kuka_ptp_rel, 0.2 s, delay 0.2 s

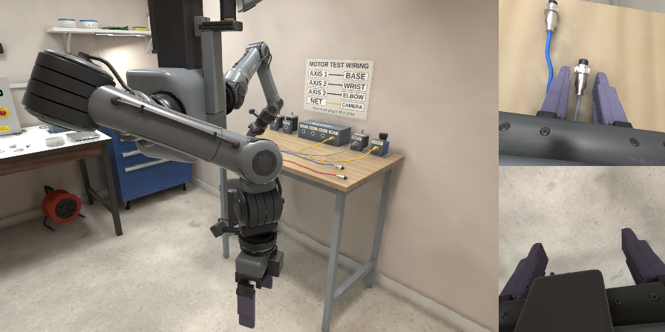R joints -39 117 24 116 -64 11 133, 402 -418 41, 0 0 -100, 0 -100 0, 94. L joints 0 121 -79 101 -48 -4 57, -75 771 18, -61 36 -71, 50 86 0, 30. Torso joints 387. Base. Camera 560 -856 497, -34 87 -36, 93 37 0

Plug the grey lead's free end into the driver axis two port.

R: PTP_REL {A1 0.08, A2 -0.06, A3 -0.05, A4 0.01, A5 -0.07, A6 -0.01, A7 -0.06}
L: PTP_REL {A1 0.00, A2 0.00, A3 -0.04, A4 0.07, A5 0.03, A6 -0.04, A7 0.03}
L: GRIP(0.0)
